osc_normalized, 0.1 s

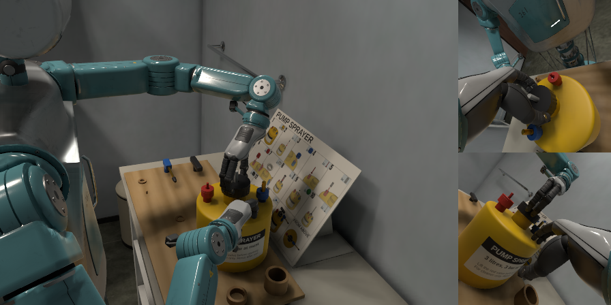R 448 -56 150, 43 34 -84, 66 52 55, 70, tips 15 5 125, 24 89 125, 6 90 125. L 472 42 220, 1 -1 -100, 78 63 0, 63, tips 16 -9 125, 24 -87 126, 6 -86 125. Base. Camera 143 -644 696, 36 81 -47, 92 -39 5

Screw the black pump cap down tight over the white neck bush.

[0.000, 0.000, 0.000, 0.000, 0.000, 0.000, -0.14, 0.000, 0.000, 0.000, 0.000, 0.000, 0.000, 0.000, 0.000, 0.000, 0.000, 0.000, 0.000, -0.003, -0.004, -0.033, -0.02, 0.006, 0.062, 0.000, 0.000, -0.031, 0.000, 0.000, -0.025, 0.000, 0.000, 0.000, 0.000]
